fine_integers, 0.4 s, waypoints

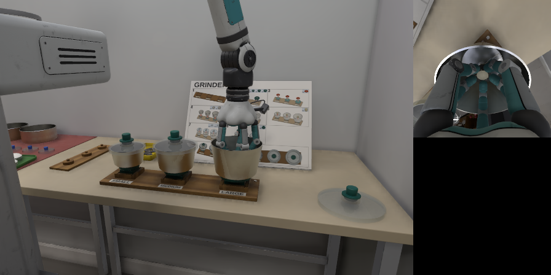R 447 -282 102, 0 1 -100, -99 14 0, 28, tips 0 -21 145, 20 -9 146, 15 17 146, -11 19 146, -20 -4 146. Base. Camera -237 -368 346, 93 23 -27, 24 -97 -1
44745,-28208,10188,-20575,23694,85,2782,0,-2122,14514,2006,-859,14574,1530,1650,14558,-1078,1919,14577,-2041,-445,14605,0,0,0

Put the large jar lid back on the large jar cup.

44658,-28180,15347,-20592,23692,126,3012,0,-2316,14643,2236,-771,14675,1367,1977,14654,-1316,1899,14654,-2231,-678,14663,-1,18,5
